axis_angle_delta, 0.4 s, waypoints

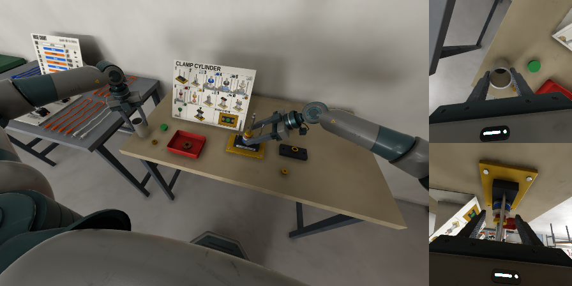R 603 -12 85, 1 74 -68, -100 1 0, 82. L 536 528 69, 0 -1 -100, 61 -79 1, 56. Base. Head 16 51. Camera 129 23 584, 60 17 -78, 27 -96 0

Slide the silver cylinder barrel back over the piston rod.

right position: 0.1 -6.2 2.9; rotation: -1.00 0.00 -0.02 6.0
left position: 0.7 -6.4 5.3; gripper: 4.6
base: 0.0 0.0 0.0
head: -0.1 0.0
